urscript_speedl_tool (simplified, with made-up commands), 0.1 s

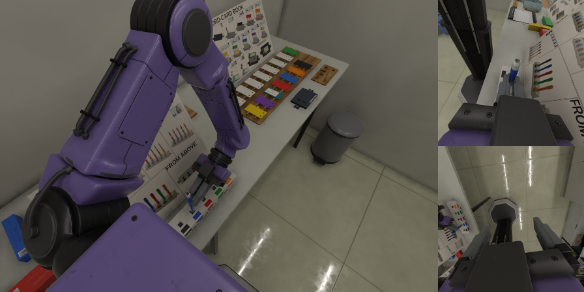R 346 257 83, 0 100 0, 81 0 -59, 94. L -73 563 225, -55 50 -67, -77 1 64, 11. Base. Head 36 54. Camera 673, 0 81 59, 100 0 0

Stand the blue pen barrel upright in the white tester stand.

right: speedl(in_tool([0.000, 0.000, 0.000, 0.00, 0.00, 0.00]), a=5)
right: rq_move(0)
left: speedl(in_tool([-0.019, 0.000, 0.012, 0.00, 0.00, 0.00]), a=5)
left: rq_move(255)
set_base([0.000, 0.000, 0.00])
set_head([0.00, 0.00])
